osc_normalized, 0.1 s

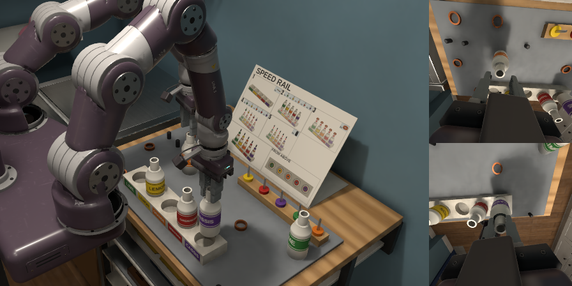R 374 -155 1044, 0 0 -100, 11 -99 0, 24. L 521 132 1030, -1 0 -100, -12 -99 0, 43. Base. Camera -188 -831 1806, 53 63 -57, 78 -62 4

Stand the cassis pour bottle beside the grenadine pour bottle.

[0.000, 0.000, 0.000, 0.000, 0.000, 0.000, 1.00, 0.000, 0.000, 0.000, 0.000, 0.000, 0.000, 0.09, 0.000, 0.000, 0.000]
